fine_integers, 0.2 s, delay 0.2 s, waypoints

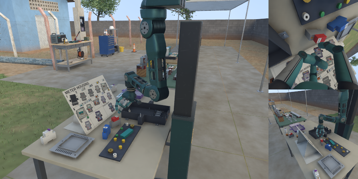R 304 -45 92, 41 43 -81, 55 59 59, 37, tips 0 30 106, 22 13 153, -22 13 152. Base. Camera -185 959 646, 34 -88 -34, -93 -36 0
30385,-4536,9218,10255,25898,8453,3705,0,2952,10631,2186,1262,15306,-2227,1286,15226,0,0,0

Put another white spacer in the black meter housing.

28498,-2912,9103,5785,28368,8519,3727,0,2942,10637,2176,1298,15301,-2194,1240,15202,-8,0,2
